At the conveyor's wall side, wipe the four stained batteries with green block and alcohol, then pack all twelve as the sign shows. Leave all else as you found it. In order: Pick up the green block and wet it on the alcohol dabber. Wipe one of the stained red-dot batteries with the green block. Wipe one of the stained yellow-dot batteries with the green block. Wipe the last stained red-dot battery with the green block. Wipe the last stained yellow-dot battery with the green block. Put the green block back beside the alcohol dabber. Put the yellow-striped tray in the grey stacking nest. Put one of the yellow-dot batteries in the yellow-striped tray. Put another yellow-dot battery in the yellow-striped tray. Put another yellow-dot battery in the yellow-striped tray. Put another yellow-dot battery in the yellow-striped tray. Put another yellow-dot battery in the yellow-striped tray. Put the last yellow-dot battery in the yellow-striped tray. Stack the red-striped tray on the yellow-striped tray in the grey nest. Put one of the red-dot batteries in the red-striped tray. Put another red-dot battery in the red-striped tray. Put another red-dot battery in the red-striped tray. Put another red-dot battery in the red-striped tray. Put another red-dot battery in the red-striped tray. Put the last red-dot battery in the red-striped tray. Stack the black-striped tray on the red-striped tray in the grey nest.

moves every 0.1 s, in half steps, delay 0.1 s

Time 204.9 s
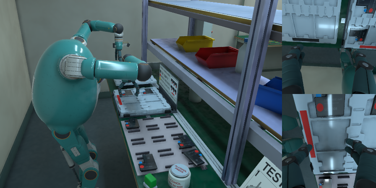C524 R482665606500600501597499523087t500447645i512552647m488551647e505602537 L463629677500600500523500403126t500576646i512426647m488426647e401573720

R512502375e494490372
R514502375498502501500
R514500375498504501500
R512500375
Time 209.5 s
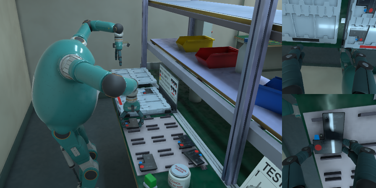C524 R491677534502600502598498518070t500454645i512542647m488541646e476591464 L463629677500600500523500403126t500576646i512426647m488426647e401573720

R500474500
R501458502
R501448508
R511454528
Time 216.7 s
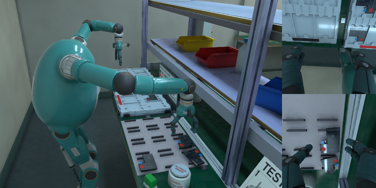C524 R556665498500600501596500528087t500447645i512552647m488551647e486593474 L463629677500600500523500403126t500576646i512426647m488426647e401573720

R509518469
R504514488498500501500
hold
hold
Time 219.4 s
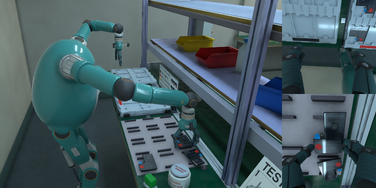C524 R557678492501600502596499529074t500452645i512544647m488543647e486600474 L463629677500600500523500403126t500576646i512426647m488426647e401573720

Rt500499500i500500499m500499500
Rt500503500i500498500m500498500
Rt500507500i500496500m500496500
Rt500510500i500493500m500494500
hold
Rt500510499i500492499m500492499
hold
R500498500
R500482500i500492500
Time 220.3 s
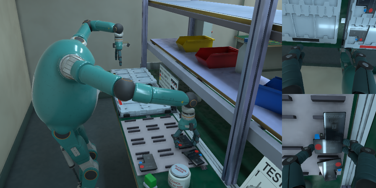C524 R557678492501600502596499529070t500454645i512542646m488541646e486600474 L463629677500600500523500403126t500576646i512426647m488426647e401573720

R498464501
R497450503e493470492
R493448509e493468492
R480460531e487472488
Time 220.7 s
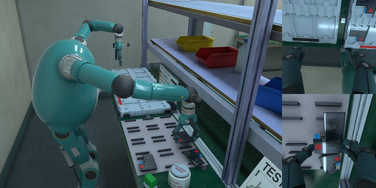C524 R557670492501600502596499529070t500454645i512542647m488541646e485596473 L463629677500600500523500403126t500576646i512426647m488426647e401573720

R464478557
R448492582
R438498596500502500500
R432502603
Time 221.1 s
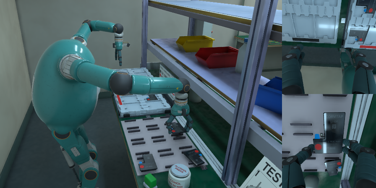C524 R548665506501600501596499529070t500454645i512542647m488541646e483591470 L463629677500600500523500403126t500576646i512426647m488426647e401573720

R433502605503502501500
R433500605503502501500e514498514
R433500605e521498522
R433500605501502502500
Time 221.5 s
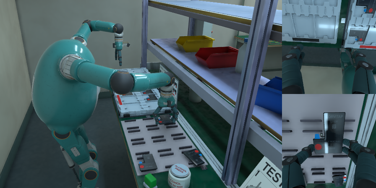C524 R534665528501600502596498528070t500454645i512542647m488541646e483591471 L463629677500600500523500403126t500576646i512426647m488426647e401573720

R433500605
R435502604500502500500
R435502604500502500500
R435500604
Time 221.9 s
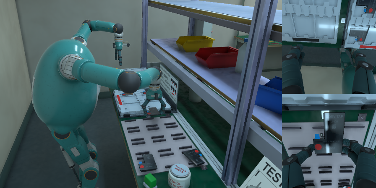C524 R519666551501600501596498527070t500454645i512542647m488541646e490593479 L463629677500600500523500403126t500576646i512426647m488426647e401573720

R433500605501502502500e542514576
R434500607
R433500605500502500500
R435502604
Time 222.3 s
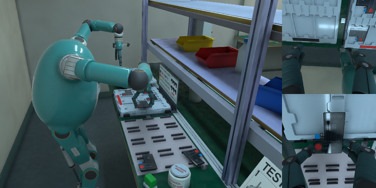C524 R504665573501600501597499526070t500454645i512542647m488541646e499597495 L463629677500600500523500403126t500576646i512426647m488426647e401573720

R435500604502502499500
R435500604
R437502599500502500500e510508614
R452506576495502493500
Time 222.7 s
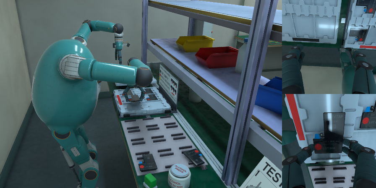C524 R490666596501600502597499524070t500454645i512542647m488541646e505602518 L463629677500600500523500403126t500576646i512426647m488426647e401573720

R471510548492502486500
R487512522492500486500
R496508506494500490500
R500504500497500493500
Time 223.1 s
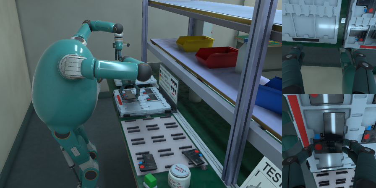C524 R484668605510599496597492524070t500454645i512542647m488541646e505602535 L463629677500600500523500403126t500576646i512426647m488426647e401573720

hold
hold
hold
hold
R504504505501498502500
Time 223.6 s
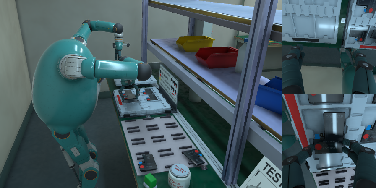C524 R484668604512599495597490524070t500454645i512542647m488541646e505601537 L463629677500600500523500403126t500576646i512426647m488426647e401573720

R505510509501496504500
R505512509501496504500
R505512507503496503500
R503512503
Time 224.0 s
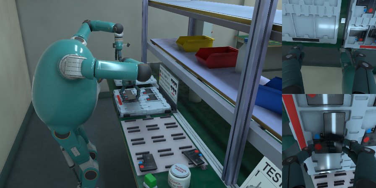C524 R485670606510599496596491526070t500454645i512542647m488541646e505603537 L463629677500600500523500403126t500576646i512426647m488426647e401573720

R501512502
R499508503
R500504504
hold
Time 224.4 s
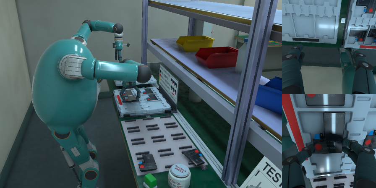C524 R485672607509600497596492527070t500454645i512542647m488541646e504604537 L463629677500600500523500403126t500576646i512426647m488426647e401573720

hold
R500500500
hold
Rt500507500i500495499m500495500
Rt500502500i500498500m500498500
Rt500499500i500501500m500501500
Rt500498500i500502500m500502500
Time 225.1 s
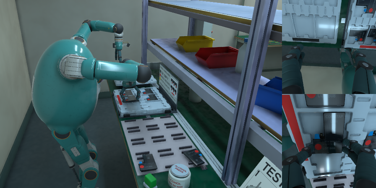C524 R485672607509600497596492527071t500453645i512542647m488541646e504604537 L463629677500600500523500403126t500576646i512426647m488426647e401573720

Rt500497500i500504500m500504500
Rt500496500i500505500m500505500
Rt500494500i500510500m500508500
Rt500494500i500511500
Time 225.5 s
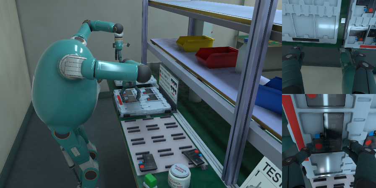C524 R485672607509600497596492527076t500450645i512543647m488544646e504604537 L463629677500600500523500403126t500576646i512426647m488426647e401573720

Rt500493500i500513500
Ri500507499
Rt500495500i500500499
Ri500497500
